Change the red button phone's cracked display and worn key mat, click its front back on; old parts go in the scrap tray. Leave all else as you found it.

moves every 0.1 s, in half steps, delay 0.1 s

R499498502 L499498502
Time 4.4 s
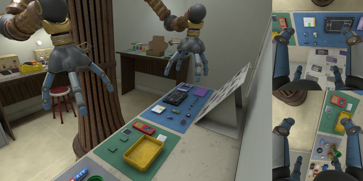C524 R451564376514599502538497408196t500390679i609500679m500609679r391500679e361510441 L566565449495600494484505599195t500610679i610500679m500390679r390500679e562507557

Ri503500499r497500499
Ri513500494r487500494
Ri523500489r477500489
Ri526500486r474500486
Ri522500486r478500486
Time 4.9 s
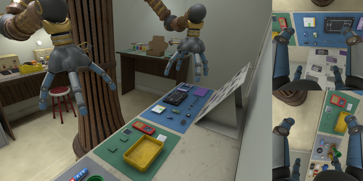C524 R451564376514599502538497408196t500390679i630500670m500609679r370500670e361510441 L566565449495600494484505599195t500610679i610500679m500390679r390500679e562507557

Ri516500488r484500488
hold
hold
Rt500501500 L496498499t500499500i499500500m500501500r501500500
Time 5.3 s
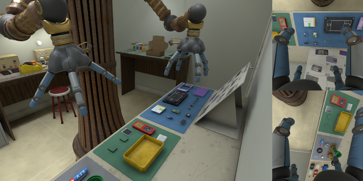C524 R451564376514599502538497408196t500390679i645500659m500609679r355500659e361510441 L566565449495600494484505599195t500610679i610500679m500390679r390500679e562507557

R505492503494494495500t500506500m500494500 L485494492499506498500t500494500i494500500m500506500r506500500
R513484502487486491500t500511500m500489500 L471490479499516498500t500488500i488500500m500512500r512500500
R523474502480476487500t500512500m500489500 L452484464501526498500t500489500i488500500m500512500r512500500
R530468502472468483500t500509500m500489500 L438478451501532498500t500491500i489500500m500511500r511500500
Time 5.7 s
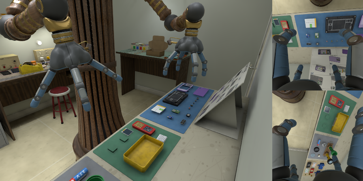C524 R453562376518598497544489411183t500399679i646500658m500601679r354500658e360511442 L562564445496600495492505600182t500601679i601500679m500399679r399500679e562506554

R534464503467464480500t500506500m500489500 L429476444501536496500t500494500i489500500m500511500r511500500e510470428
R538462503463462482500t500505500m500489500 L429476442501538496500t500495500i489500500m500511500r511500500e509466422
R540460503462464484500t500505500m500489500 L427476442501538498500t500495500i489500500m500511500r511500500e502466420
R538460503460464485500t500507500m500489500 L427476442501538498500t500493500i489500500m500511500r511500500e495466418
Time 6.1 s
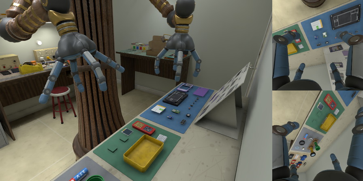C524 R462554375534592479564462433161t500408679i646500658m500588679r354500658e356514447 L547559432498600497520503598160t500592679i588500679m500412679r412500679e564500540

R538460503459466487500t500507500m500489500 L429476444501538498500t500492500i489500500m500511500r511500500e490464417
R538460503457468490500t500508500m500489500e479502514 L429476444501536498500t500491500i490500500m500510500r510500500e487464418
R538464501457470490500t500508500m500489500e481502512 L432476445499536498500t500491500i495500500m500505500r505500500e483464420
R534468503460474491500t500508500m500489500e484502511 L435478450499534498500t500491500i496500500m500504500r504500500
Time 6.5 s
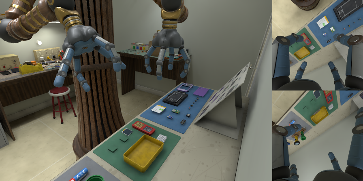C524 R472545375548579462573440468139t500417679i646500658m500575679r354500658e351515452 L531554419499600500548501588138t500583679i575500679m500425679r425500679e562492522

R526474503469482494500t500508500m500488500e492502507 L450482463500526500500t500492500
R516482504480488497500t500508500m500488500 L468488476500516500500i485500499m500515499r515500499
R510490505491494498500t500508500m500488500 L485492490500508500500t500502500i499500500m500501500r501500500
R503496503t500509500m500487500 Lt500499500
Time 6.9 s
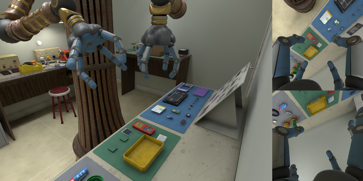C524 R477540374556569454574433490116t500427679i646500658m500562679r354500658e348515454 L521551411500600501562499578122t500574679i567500679m500432679r433500679e558486510

R501498504499500498500t500511500m500487500
Rt500512500m500487497
Rt500512500m500487491
Rt500513500m500488488 L501500502
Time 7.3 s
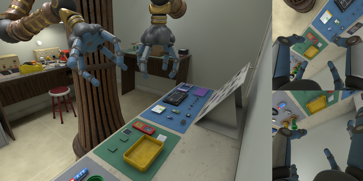C524 R477539374557568454573433491083t500442679i646500658m500544676r354500658e347516454 L521550411500600500563500578126t500573679i572500679m500428679r428500679e558486509

Rt500513499m500488487
Rt500513494m500490492
R499498504t500513488m500496495
Rt500511487m500497498
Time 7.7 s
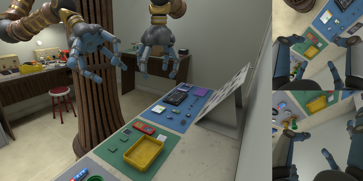C524 R477539374557568454573433491054t500459673i646500658m500532664r354500658e347516454 L521551411500600500563500578126t500573679i572500679m500428679r428500679e558486509

R499498504t500511489m500498499
Rt500507498i499500500m500495498r501500500
Rt500507500i497500503m500485491r503500503
Rt500496503i501500499m500500501r499500499
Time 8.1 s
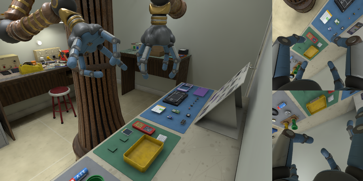C524 R477539374557568454573433491040t500469665i645500659m500529662r355500659e347516455 L521551411500600500563500578126t500573679i572500679m500428679r428500679e558486509

Rt500499497m500504502
Rt500500497i501500499m500508505
R499500504t500501497m500500499 L499500504
R499506504t500508495i499500501m500486492r501500501e505506494 L499506504e499508496
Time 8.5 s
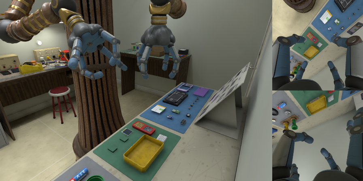C524 R477539374557568454573433491041t500469663i644500660m500529662r356500660e347516455 L521551411500600500563500578126t500573679i572500679m500428679r428500679e558486509

R501516502t500501500i503500497m500501501r497500497e505518494 L501516504e499518496
R501526502i503500497e504526493 L501526502e499526496
R501536502i503500497e505534494 L501534502e499534496
R499544502i503500497r496500496e505540496 L501544502e497540497
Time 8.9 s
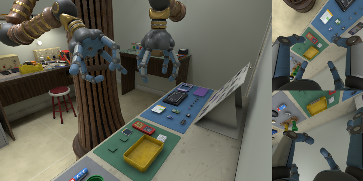C524 R477544374557568454573433491037t500471663i644500660m500527662r357500660e347519455 L521556411500600500563500578126t500573679i572500679m500428679r428500679e558490509

R499548504e504542499 L501550502e495544497
R499546504e504542499 L499546504e495542497
R501540504e505540496 L499540504e499540498
R501536504e504538493 L501538504e499538496
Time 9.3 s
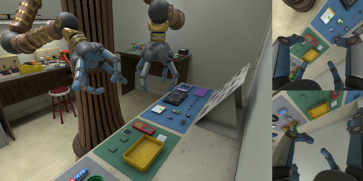C524 R477555374557568454573433491040t500470663i643500660m500530663r357500660e347529455 L521567411500600500563500578126t500573679i572500679m500428679r428500679e557500509

R499538502e504538493 L501538502e499538496
R499540502e505540494 L501538502e497540497
R501540502e505540494 L499540502e497540497
R501538504e504538493 L499538502e499540496
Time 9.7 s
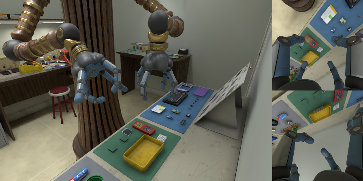C524 R477566374557568454573433491040t500470663i643500660m500530663r357500660e348541455 L521577411500600500563500578126t500573679i572500679m500428679r428500679e557511509

R499538504e505540494 L501538504e499540496
R499540502e505540494 L501540504e499540496
R501542502e505540494 L499542502e497540497
R501538502e505538494 L501538502e499540496
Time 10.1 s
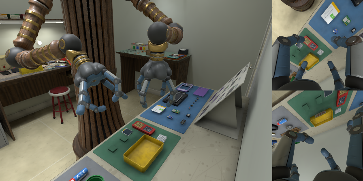C524 R477574374557568454573433491040t500470663i643500660m500530663r357500660e347548455 L521585411500600500563500578126t500573679i572500679m500428679r428500679e557518509

R499536504e505538494 L501538502e499540496
R499538504e503538495 L501538502e499540496
R501538502e505538494 L499538502e499540496
R501540502e505538494 L499538504e499540498
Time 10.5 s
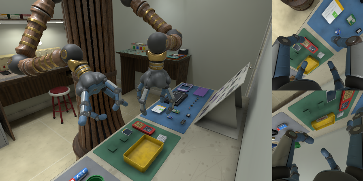C524 R477584374557568454573433491040t500470663i643500660m500530663r357500660e348559455 L521595411500600500563500578126t500573679i572500679m500428679r428500679e557530509

R499540502e503538495 L501540504e499540498
R499540502e503540495 L501540502e499540496
R501538502e505540494 L501540502e499540496
R501538504e505540494 L499538502e499540496
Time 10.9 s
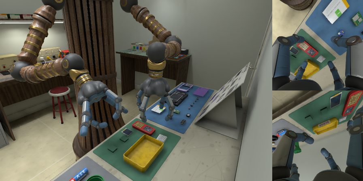C524 R477592374557568454573433491040t500470663i643500660m500530663r357500660e347566455 L521603411500600500563500578126t500573679i572500679m500428679r428500679e557537509

R499534504e504538493 L501534502e499538496
R499524502e504534491 L501526502e501534496
R501514502e504520491 L499514502e501520496
R501506502 L499506502
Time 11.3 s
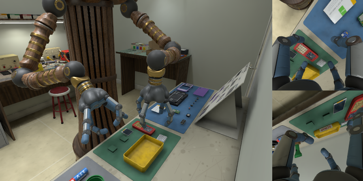C524 R477599374557568454573433490040t500470663i643500660m500530663r357500660e347576454 L521610411500600500563500578126t500573679i572500679m500428679r428500679e558546509

hold
hold
hold
hold
Lt500474500i503500500m500516500r497500500
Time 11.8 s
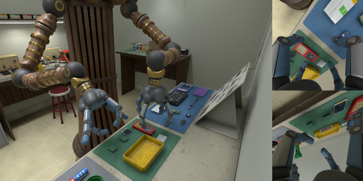C524 R477599374557568454573433491040t500470663i643500660m500530663r357500660e347575454 L521611411500600500563500578126t500573679i572500679m500428679r428500679e558546509

Lt500476501m500514501
Lt500476500m500514501
Lt500488499i501500500m500514500r499500500
Lt500493499m500514500
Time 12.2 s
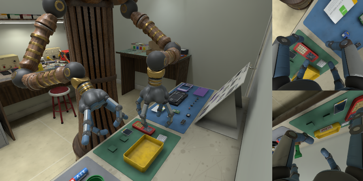C524 R477599374557568454573433491040t500470663i643500660m500530663r357500660e347575454 L521611411500600500563500578082t500546680i575500679m500444680r425500679e558546509

Lm500514499
hold
hold
hold
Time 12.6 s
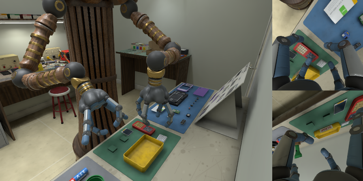C524 R477599374557568454573433491040t500470663i643500660m500530663r357500660e347575454 L521611411500600500563500578067t500543679i575500679m500457679r425500679e558546509

hold
L501498504
L501496504
hold
L499498504
hold
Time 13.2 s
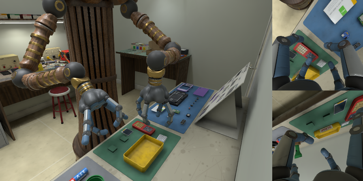C524 R477599374557568454573433491040t500470663i643500660m500530663r357500660e347575454 L521610412500600500563500578066t500543679i575500679m500457679r425500679e558546509

hold
Li495500500r505500500
hold
hold
hold
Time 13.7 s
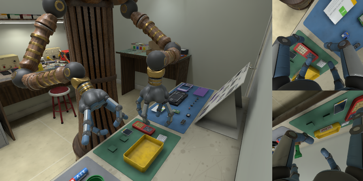C524 R477599374557568454573433491040t500470663i643500660m500530663r357500660e347575454 L521610412500600500563500578066t500543679i571500679m500457679r429500679e558546509

hold
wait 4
R520496505 L483500492
R543496506500502500500 L466502483498498501500
R560502505 L453506474
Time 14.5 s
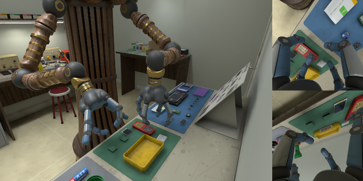C524 R480599375557568454573433490040t500470663i643500660m500530663r357500660e351576452 L518611410500600500562500578066t500543679i570500679m500457679r430500679e556546507

R562508505498504501500i504500496 L448510473
R543518506 L463518482
R523526506 L484526494
R512528507 L497528503498498501500
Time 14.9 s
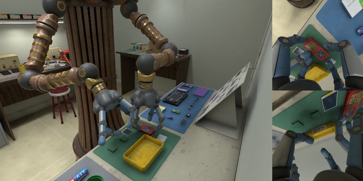C524 R491602375555569453574433489040t500470663i643500660m500530663r357500660e360577451 L510614405500600500562500579066t500543679i570500679m500457679r430500679e550547502

R510526507500500500500 L501524504
R506514505 L501514504
hold
Lt500499500
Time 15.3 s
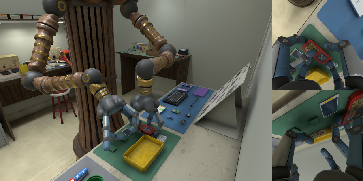C524 R493607376555569453574433489040t500470663i643500660m500530663r357500660e361578452 L510618405500600500561500579065t500543679i570500679m500458679r430500679e549549502

hold
Lt500497500i497500500m500503500r503500500
R501500502 L501502502t500492500i492500500m500509500r508500500
L501500502t500488500i488500500m500512500r512500500
R501500502 L499500502t500489500i488500500m500511500r512500500e503494495
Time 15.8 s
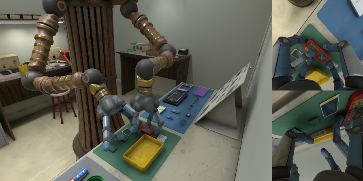C524 R493607375555569453574433489040t500470663i643500660m500530663r357500660e361578452 L510618405500600500561500579052t500535679i565500679m500464679r436500679e549549502

R499500502 Lt500495500i501500500m500506500r507500500
R499502502 Lt500495497i490500498m500509496r510500498
R501502502 Lt500482489i469500491m500528484r531500491
R501504502 Lt500470481i449500481m500543470r549500481
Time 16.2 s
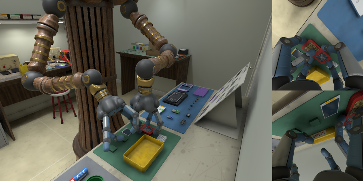C524 R493608375555569453574433489040t500470663i643500660m500530663r357500660e361578452 L510618405500600499561501579044t500531679i564500679m500468679r438500679e550548502

R501504502 Lt500468479i445499477m500546466r554500477
R501506502496500501500 Lt500469480i446499478m500546467
R500508500490500503500i503500497 Lt500469481m500545468r553500478
R502512499489500505500 Li447500479
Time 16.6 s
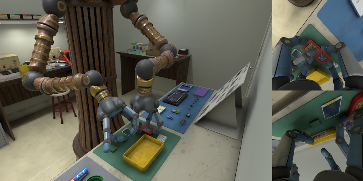C524 R493609375555568452574433490040t500470663i645503658m500530663r357500660e361579453 L510618405500600499561500579041t500529677i562500678m500469678r439500678e550548502

R504518499485500506500i502497498e507502502
R505522496483500507500i499495501
R505526496483502507500i498492502
R505528494i498493502 L501496502
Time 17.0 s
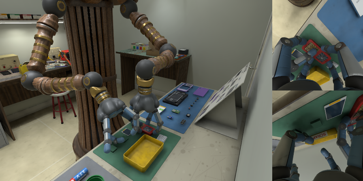C524 R493610374556567451574433492040t500470663i648509655m500530663r357500660e360578452 L510618405500600499561501579041t500529677i562500678m500469678r439500678e550548502

R505528494i498491502 L501494502
R505526496i497490502 L500490500
Ri496488504 L500488500
Ri498487501 L501488502
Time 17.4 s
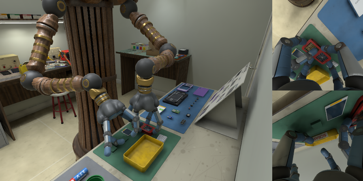C524 R493611374557568453573433491040t500470663i649510654m500530663r357500660e360577451 L509617405500600500561500579041t500529677i562500678m500469678r439500678e550548502

Ri496485503 L502488501
Ri494484504 L502490501
Ri498483501 L502492501
Ri496483502
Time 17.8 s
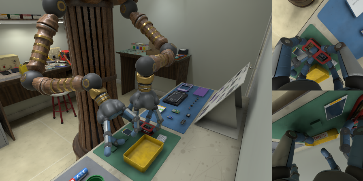C524 R493611374557568453573432490040t500470663i650508653m500530663r357500660e361577451 L509615405500600499561501579041t500529677i562500678m500469678r439500678e550547502

Ri497483501
Ri496482501
Ri496481501
Ri495479502
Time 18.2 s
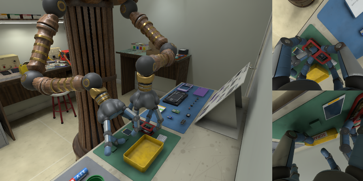C524 R494610374557568453573432490040t500470663i649506654m500530663r357500660e361578451 L510615406500600499561501579041t500529677i562500678m500469678r439500678e550547502

Ri495478502 Li447500478m501545468r553499477
Ri494478502
Ri494477502
Ri494477502 L500500500
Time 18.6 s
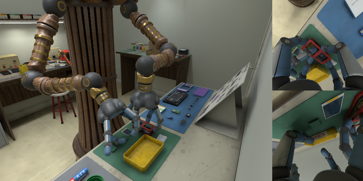C524 R494610374557568453572432489040t500470663i648502655m500530663r357500660e361578451 L510615406500600499561501579041t500529677i562500678m500469678r439500678e550547502

Ri493477503 L499500498
Lt500470482
hold
Ri492480504
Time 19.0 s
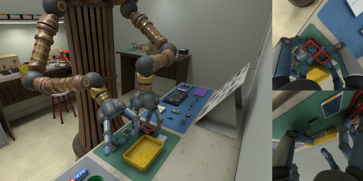C524 R494610374556568453572432487040t500470663i649499654m500530663r357500660e362578451 L510615405500600500561500579041t500529677i562500678m500469678r439500678e550547501

Ri492480505
R497524505477498513500i491480505
R496512507482496509500
R488492508486496508500i490482506
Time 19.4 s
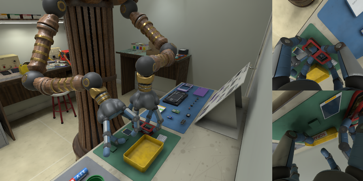C524 R494610374557569455571431485040t500470663i647493655m500530663r357500660e361578452 L510615405500600500561500579041t500529677i562500678m500469678r439500678e550547501

R476470505488496508500i490486507
R458454500487496506500i495494504
R433450490i491499508
R432460497492488515500i495501505 L502486506
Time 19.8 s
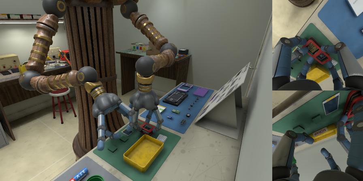C524 R487603374556569454572432487040t500470663i642483659m500530663r357500660e358578452 L509615405500600500561500579041t500529677i562500678m500469678r439500678e550547501

R466474520493474533500i503512499e469438428 L502468506498502501500
R503488539494466543500i508515495e502424399 L514460519492502507500e519510530
R528498546496462545500i508513494 L533462542481500514500e536540581
R540504551500462542500i504508496 L546468559474500518500e537560614
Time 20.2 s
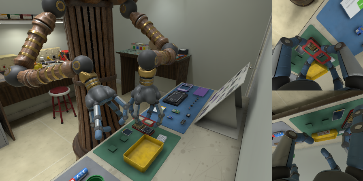C524 R482600380545581462589454508040t500470663i645496659m500530663r357500660e353563436 L512607409495600492561509578041t500529677i562500678m500469678r439500678e556550511

R539502549500464537500 L550476563472500519500e522568625
R534504544501466533500i503502497 L545486562472500519500
R528504540505468530500i503500497 L542492559474500518500
R528504538506468527500i503500497 L539494555476500517500e475564614
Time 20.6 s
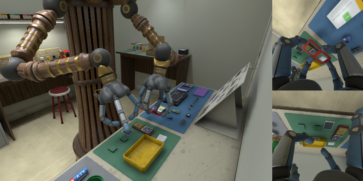C524 R489601389533590472593476529040t500470663i642500661m500530663r357500660e362554424 L522603420483595474559531574041t500529677i562500678m500469678r439500678e559562532

R530506537505468526500i503500497 L538494553476500517500e445574604
R530506537507468525500i503500497 L541494555476500517500e436566596
R530504537509468524500i503500497 L541494555475500516500e431558585
R530504537509466522500 L540492553475500516500e413558567
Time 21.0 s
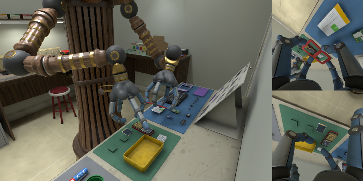C524 R495603398519597483586492551040t500470663i640500663m500530663r357500660e376544416 L531601431471585456553553566041t500529677i562500678m500469678r439500678e549577557

R530508537510466520500i503500497 L538494553476500517500e409552552
R527512536512468519500i503500497 L539494555476500517500t500471483i447499478e419538544
R527516536512468519500 L541494555476500517500e427528536
R524522533511470516500i505500496 L538494551476500517500e438522522
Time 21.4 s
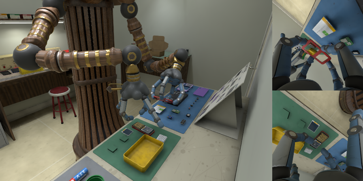C524 R502606407505600496568500573040t500470663i637500665m500530663r357500660e395536412 L541599443460567438544574552041t500529677i562500678m500469678r439500678e524590573

R514530521507482510500 L531496543481500514500e454516513
R503530510504492505500 L520498532486500508500e474508505
R499516502i505500496 L506498515e495500504
Ri504500496 Le509496502
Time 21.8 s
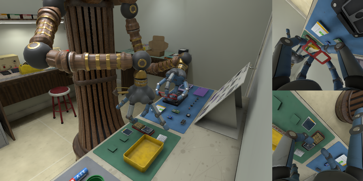C524 R504611410499600500561500579040t500470663i642500661m500530663r357500660e401536413 L546598450455557431538582543041t500529677i562500678m500469678r439500678e515593574

hold
Ri504500496
Ri503500497
Ri503500497
hold
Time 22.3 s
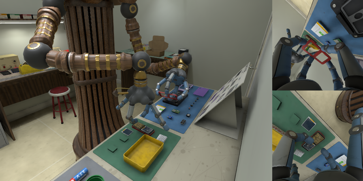C524 R505611410500600500561500579040t500470663i641500662m500530663r357500660e401536413 L546598450455557431538582543041t500529677i562500678m500469678r439500678e515593574

Ri503500497
Ri503500497
Ri503500497
R496498499i506500494 L495500504
Li447498477m500545468r553501477
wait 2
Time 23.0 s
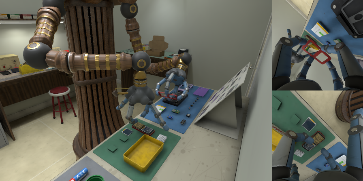C524 R504611410500600500561500579040t500470663i640500663m500530663r357500660e400536413 L546598450455557431538582543041t500529677i562500678m500469678r439500678e514593574

R494518500500504500500t500501499i506500495m500498499r498500498
R491538496500508500500t500504498i504500496m500494497r499500499
R493538498t500502499i505500496m500497498r498500498
R496528501499502498500t500501501i503500497m500500501r495500496 Li447500478r553498477
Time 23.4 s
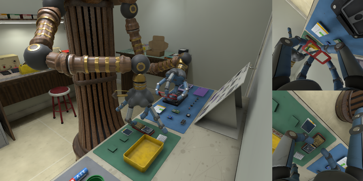C524 R503617409500600500564500577035t500472662i643500660m500527662r358500661e400539414 L546598450455557431538582543041t500529677i562499678m500469678r439501678e515593574

R496516501t500499501
Rr496500496
Rr499500499
R499498502m500501500
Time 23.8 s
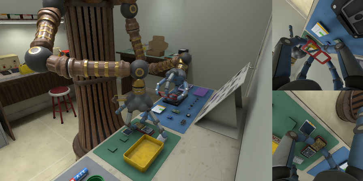C524 R503620409500600500564500577036t500472663i646500658m500528663r354500657e399540415 L546598450455557431538582543041t500529677i562500678m500469678r439500678e515593574

Rt500503500m500497500
Rt500505500m500495500
Rt500505500
Rt500502500m500499499
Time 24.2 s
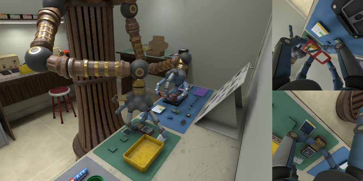C524 R503620409500600500564500577030t500475663i646500657m500525663r354500657e399540415 L546598450455557431538582543041t500529677i562500678m500469678r439500678e515593574

Rt500505497i497500502m500491495r503500502 Lt501472484
Rt500510493i493500506m500483489r507500506
Rt500515489i492500506m500476483r508500506
Ri492500506r508500506
